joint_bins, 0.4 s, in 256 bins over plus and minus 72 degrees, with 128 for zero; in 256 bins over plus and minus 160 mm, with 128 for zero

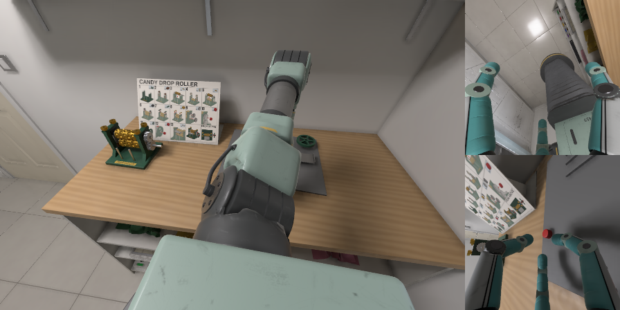R joints 31 109 -124 131 105 95 133, 128 -635 57, 59 -64 -48, -33 36 -88, 36, tips 0 -26 147, 23 13 147, -23 13 146. L joints 129 10 -94 75 -99 128 -68, 452 11 433, 0 0 -100, 0 -100 0, 142, tips 0 82 147, 71 -41 147, -71 -41 147. Torso joints 402. Base. Head -80 42. Camera 38 -85 584, 13 -73 -67, -98 -18 0

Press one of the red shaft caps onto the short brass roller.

127 125 140 117 144 112 134 65 128 128 128 128 128 128 128 128 128 128 128 128 128 128 128 128 255 128 128 128 128 128 128 128 128 128 128 128 128 128 128 128
